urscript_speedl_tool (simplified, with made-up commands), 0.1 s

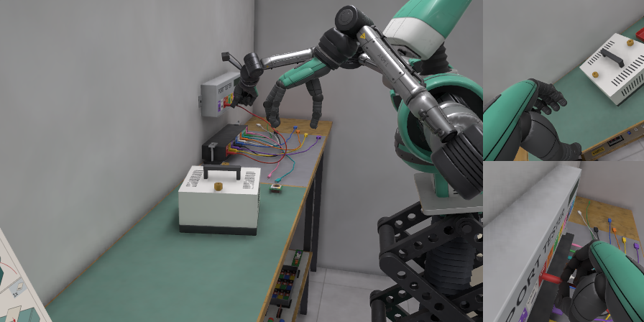R -27 357 1746, -44 89 13, 29 1 96, 0, tips 16 38 106, 19 52 108, 6 44 68, -10 40 61, -21 40 55. L 113 229 996, 0 100 0, 97 0 -23, 61, tips 15 -9 125, 21 -85 126, 4 -85 125, -12 -86 122, -27 -87 110. Base. Camera 538, 0 30 95, 100 -1 0

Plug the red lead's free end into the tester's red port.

right: speedl(in_tool([0.014, -0.002, 0.003, -0.02, 0.00, 0.02]), a=5)
right: rq_move(255)
right: set_thumb([0.000, 0.000, 0.000])
right: set_index([0.000, 0.000, 0.000])
right: set_middle([0.000, 0.001, -0.014])
right: set_ring([0.000, 0.005, -0.014])
right: set_little([0.000, 0.000, 0.000])
left: speedl(in_tool([0.000, 0.000, 0.000, 0.00, 0.00, 0.00]), a=5)
left: rq_move(94)
left: set_thumb([0.000, 0.000, 0.000])
left: set_index([0.000, 0.000, 0.000])
left: set_middle([0.000, 0.000, 0.000])
left: set_ring([0.000, 0.000, 0.000])
left: set_little([0.000, 0.000, 0.000])
set_base([0.000, 0.000, 0.00])
